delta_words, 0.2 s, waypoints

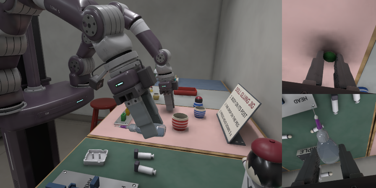R 26 177 346, 44 89 -15, 31 1 95, 38. L 137 305 783, 20 98 -8, 36 0 93, 23. Base. Camera 324, 0 30 95, 100 -1 0

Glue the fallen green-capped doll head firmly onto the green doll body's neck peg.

R right 0 tipaway 0 close 1 L down 3 tipaway 1 tipleft 1 close 3 B500500500
